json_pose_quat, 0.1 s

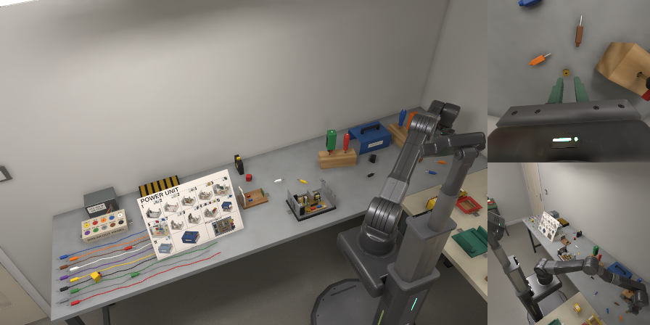R 462 -628 71, 7 5 -100, 84 54 9, 21. Base. Camera -722 775 1470, 71 -20 -67, -34 -94 -8
{"arm": {"position": [0.462, -0.628, 0.071], "rotation": [0.020, 0.480, 0.876, 0.039], "gripper": 0.021}, "base": [0.000, 0.000, 0.000]}

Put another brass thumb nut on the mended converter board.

{"arm": {"position": [0.462, -0.629, 0.067], "gripper": 0.030}}
